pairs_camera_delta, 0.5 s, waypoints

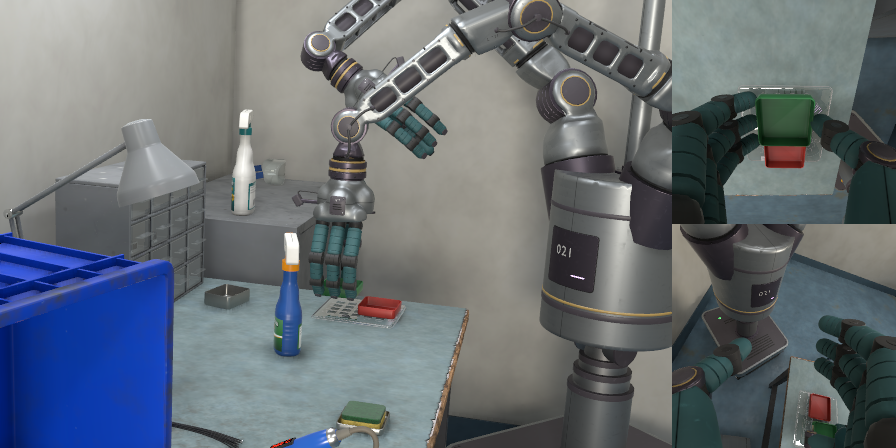R 217 -198 2069, 75 65 -9, -6 -6 -100, 100, tips 0 -65 232, 37 62 234, 0 62 234, -37 63 235. L 12 127 1922, -5 98 19, 26 -17 95, 80, tips 0 56 232, 37 -52 235, 0 -52 235, -37 -52 235. Camera 578, 5 -98 -20

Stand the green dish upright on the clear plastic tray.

R: position x=+0 y=+0 z=-1 rotation rx=-0.1 ry=-0.1 rz=+0.0 grip=+1 thumb thumb_x=+0 thumb_y=-1 thumb_z=+0 index index_x=+0 index_y=+0 index_z=+0 middle middle_x=+0 middle_y=+0 middle_z=+0 ring ring_x=+0 ring_y=-1 ring_z=-1 | L: position x=-3 y=+31 z=+5 rotation rx=+0.3 ry=-0.4 rz=+0.0 grip=-15 thumb thumb_x=+0 thumb_y=-17 thumb_z=-3 index index_x=+0 index_y=+9 index_z=-1 middle middle_x=+0 middle_y=+9 middle_z=-1 ring ring_x=+0 ring_y=+9 ring_z=-1
